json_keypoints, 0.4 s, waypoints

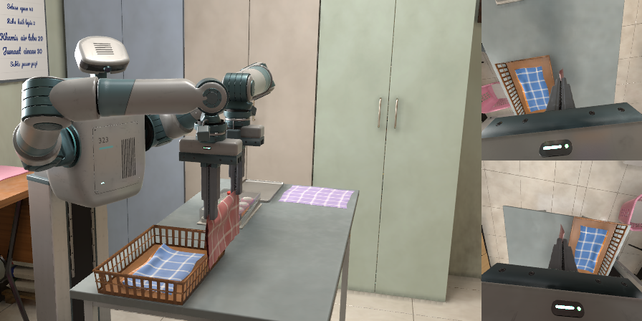R 683 -239 202, -1 2 -100, -94 -33 0, 2. L 614 -45 204, 1 -1 -100, 94 34 0, 2. Base. Camera 1389 -1148 569, -56 80 -21, 82 57 2
{"right": {"points": [683.8, -241.6, 322.1, 693.0, -235.6, 202.1, 672.2, -243.0, 202.1]}, "left": {"points": [612.9, -43.0, 323.7, 624.2, -40.8, 203.8, 603.4, -48.2, 203.7]}, "base": [0.0, 0.0, 0.000]}

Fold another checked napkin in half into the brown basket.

{"right": {"points": [649.5, -251.0, 319.4, 659.2, -245.3, 199.3, 637.1, -253.2, 199.5]}, "left": {"points": [577.6, -52.0, 321.0, 588.8, -50.5, 201.0, 567.0, -58.3, 201.1]}, "base": [0.2, -0.1, -0.001]}
